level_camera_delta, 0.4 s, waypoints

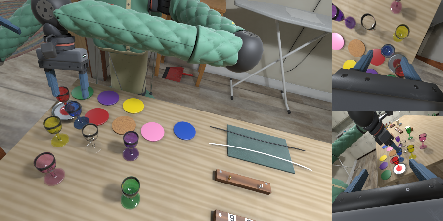R -427 313 508, 93 29 -24, -31 23 -92, 110. L -220 388 410, 8 95 -31, -99 11 7, 74. Camera 519, 10 71 69, 99 -14 0

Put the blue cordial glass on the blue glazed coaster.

R500500500500500500500 L505560480
